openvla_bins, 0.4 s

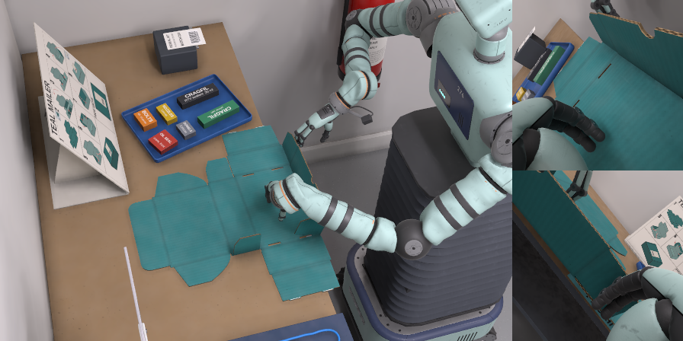R 151 -81 2002, -21 67 71, -90 15 -41, 55, tips 13 5 104, 17 73 105, 3 74 105. L 52 93 1846, -6 65 75, 32 73 -61, 48, tips 12 -9 104, 18 -70 105, 3 -69 105. Base. Camera 2307, 2 -64 -77

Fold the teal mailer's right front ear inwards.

127 129 128 128 128 128 175 128 128 128 128 128 128 128 128 128 129 128 128 128 128 128 153 128 128 128 128 128 128 128 128 128 128 128 128
